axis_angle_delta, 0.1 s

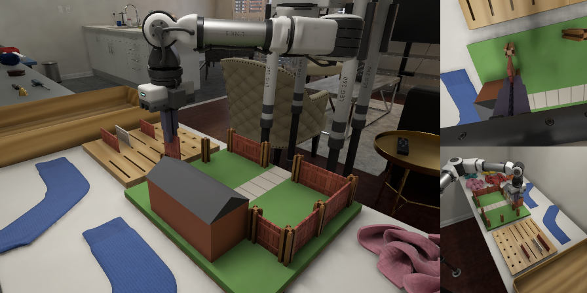R 783 10 151, 0 0 -100, -100 8 0, 3. Base. Camera 1141 483 406, -67 -60 -43, -67 74 0

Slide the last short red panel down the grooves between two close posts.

position: 0.0 0.0 -0.5; gripper: 0.0
